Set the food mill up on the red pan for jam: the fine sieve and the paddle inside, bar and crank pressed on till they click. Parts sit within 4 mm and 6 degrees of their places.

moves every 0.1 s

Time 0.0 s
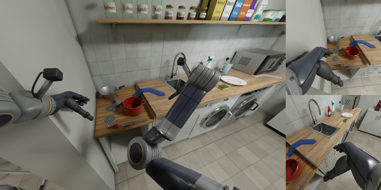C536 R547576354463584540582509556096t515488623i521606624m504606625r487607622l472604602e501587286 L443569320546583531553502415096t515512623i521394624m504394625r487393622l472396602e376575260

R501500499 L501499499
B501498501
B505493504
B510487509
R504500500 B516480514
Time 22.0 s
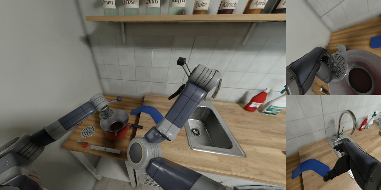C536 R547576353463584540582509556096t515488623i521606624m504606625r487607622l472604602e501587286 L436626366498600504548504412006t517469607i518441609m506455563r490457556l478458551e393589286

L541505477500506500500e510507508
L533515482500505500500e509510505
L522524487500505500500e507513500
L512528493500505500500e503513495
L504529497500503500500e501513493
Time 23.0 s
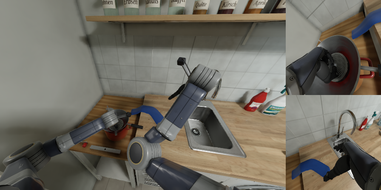C536 R547576353463584540582509556096t515488623i521606624m504606625r487607622l472604602e501587286 L451645358499600505535505407006t518469607i518441609m506455564r490458557l478459552e397599284

Lr500501502
hold
L500501499498500500500
L500504499496500500500
L500508499
L500511499
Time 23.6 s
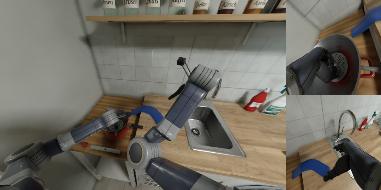C536 R547576353463584540582509556096t515488623i521606624m504606625r487607622l472604602e501587286 L451647358499600501535501406006t518469607i518441609m506455566r490459559l479459553e397599285

L500511499
L501509499
Lt499497498i501506497
Lm500500499r500499499
L501500498t499496498i501507496m500500498r500499498l500499499
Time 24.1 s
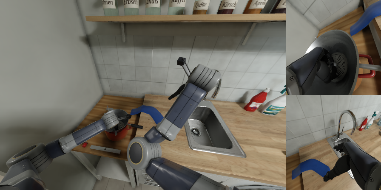C536 R547576353463584540582509556096t515488623i521606624m504606625r487607622l472604602e501587286 L451651358499600501535502406006t517469607i518441609m506455566r490458559l479459553e398601284

Lt500496498l500499498
Li501506497l500500499
L500499499t500499499i500502499m500500501r500500501l500501500
Lt500501500i500499500l500501501
L500498499t500503500i500498500
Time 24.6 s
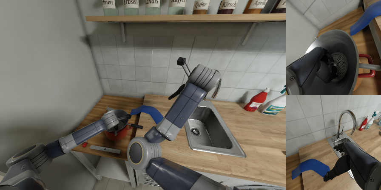C536 R547576353463584540582509556096t515488623i521606624m504606625r487607622l472604602e501587286 L451651358499600501535501406007t517469607i518440609m506455565r490458558l478459552e398601284

L501497499t500504500i500497500
L501491499500501501500t500505500i500496500
L502483499500503502500i499494499m500501504r500502503l501501502e497490505
L502474499501508504500t500501500i499496499m500500506r500502504l501502503e493482506
L502467499502513506500t500499500m500501507r500500504l501501505
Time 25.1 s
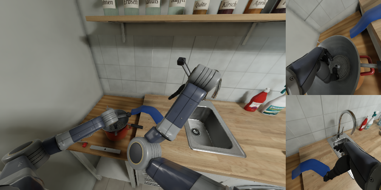C536 R547576353463584540582509556096t515488623i521606624m504606625r487607622l472604602e501587286 L451642358494600502527504404015t517474607i517433608m506456570r490460561l479461555e396597285

L501464500502515508500m500500505r500500504
L500465502501515508500l500500503
L497471507501515508500m500500502
L493477512502516508500r500500502l500500502e492478501
L489484518502516508500e492480499
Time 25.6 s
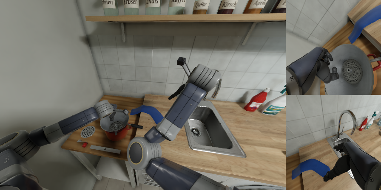C536 R547576353463584540582509556096t515488623i521606624m504606625r487607622l472604602e501587286 L448626362481598509497509400013t517473607i517433608m506457574r490459565l479461559e392585287

L486489522502516508500e493483498
L483494526502515508500
L481498529502515508500r500501500
L480501531502516508500
L480503532502516508500
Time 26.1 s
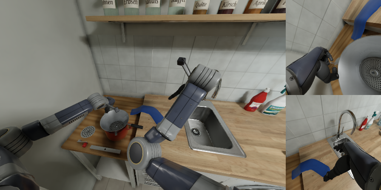C536 R547576353463584540582509556096t515488623i521606624m504606625r487607622l472604602e501587286 L437625379470594519467508406013t517473607i517433608m506457574r490460566l479461560e390578287

L479503533502516508500
L479503533502516508500e505493508
L479504533502516508500e507493510
L479504532502516508500
L482509526502515508500
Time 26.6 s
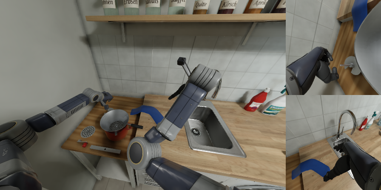C536 R547576353463584540582509556096t515488623i521606624m504606625r487607622l472604602e501587286 L425628397464588531440504420013t517473607i517433608m506457574r491460566l479461560e393575291

L487514519502514507500
L494517509502512506500
L499516502502509504500
L501510498501504502500
hold
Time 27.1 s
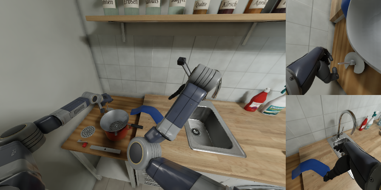C536 R547576353463584540582509556096t515488623i521606624m504606625r487607622l472604602e501587286 L422635402464585538428501430013t517473607i517433608m506457574r491460566l479461560e395581292

L501500498500500501500
hold
L501501499t500496500i500504500
L501508499t501495500i501505500
L502515498500501500500i501505500
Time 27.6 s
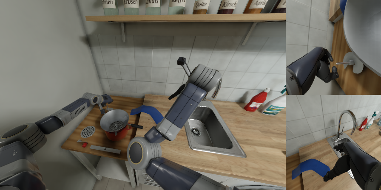C536 R547576353463584540582509556096t515488623i521606624m504606625r487607622l472604602e501587286 L422638402463585538428500430008t518469607i518436608m506457574r491460566l479461560e396582293

L502517498t500497500i501505500
L501513499i501505500e504504502
L501508499i500505500e504502503
L501502499t500498500i500505500
Lt500497500i500505500
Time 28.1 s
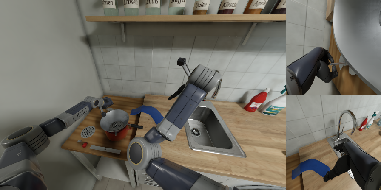C536 R547576353463584540582509556096t515488623i521606624m504606625r487607622l472604602e501587286 L422644402463585538428500431002t517466607i518443608m506457574r491460566l479461560e397585293

Lt500496500i501505500
Li501505499
L501499499t500500498i500502498
Lt501498497i501504497m500500498r500500499l500500498
Lt501495496i501505496m500500497r500500497
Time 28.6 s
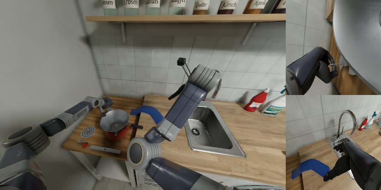C536 R547576353463584540582509556096t515488623i521606624m504606625r487607622l472604602e501587285 L422644402463585538428500431000t518466606i519446608m506457573r491460565l479461559e397585293

Li501505497m500500497l501500497
Lt501494497i501506497m500500497r500500497l501499497
Lt500494498m500500497r500500497
Lm500500497l500500498
L501498498m500500497r500500497l500500498
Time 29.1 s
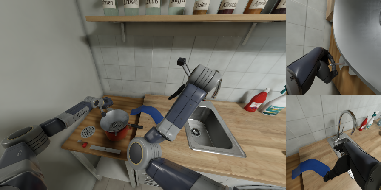C536 R547576353463584540582509556096t515488623i521606624m504606625r487607622l472604602e501587285 L422644402463585539428500431000t518465606i519446608m506456568r491460561l479460555e397585293

hold
Lm500500497r499500497l500499498
hold
Lm500500497r500499498l500499498
hold
L501493498
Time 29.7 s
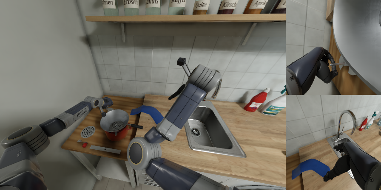C536 R547576353463584540582509556096t515488623i521606624m504606625r487607622l472604602e501587285 L422644401463585538428500431000t518465606i519446608m506456564r491459557l479459552e397585292

L501483498t501494497m500499499r499499499l500499499
L501469498500502500500
L501456498500504500500
L502448496500506499500m500499499r500498499e493478499
L504446493501507499500e492477498
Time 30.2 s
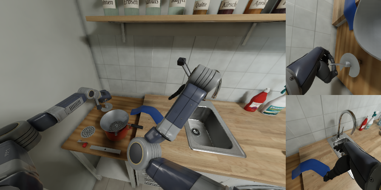C536 R547576353463584540582509556096t515488623i521606624m504606625r487607622l472604602e501587285 L423626401466585541424501435000t518464606i520447608m506455563r490458556l478458551e394577292

L509450486501507499500e490479493
L517458474500508499500
L524469464500508499500
L528481457500507499500
L529489454500506499500e485496478
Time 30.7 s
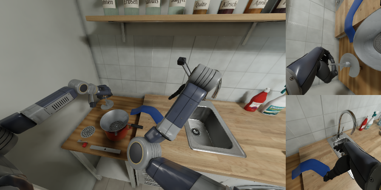C536 R547576353463584540582509556096t515488623i521606624m504606625r487607622l472604602e501587286 L434606384474585546415503447000t518464606i520447608m506455562r490457556l478458551e386569283

L530494454500506499500e488494481
L531498455500506499500e490496483
L530501456500506499500e492500485
L526508461500506499500e493505486
L520518470500506499500e494512487
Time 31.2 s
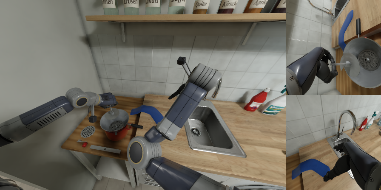C536 R547576353463584540582509556096t515488623i521606624m504606625r487607622l472604602e501587286 L449607362481585550410505457000t518464606i520447608m506455562r490457556l478458551e380568273

L513526480500506499500e498518492
L506530490500505499500e500519495
L502530497500504499500
L501525499500503499500
L501517499
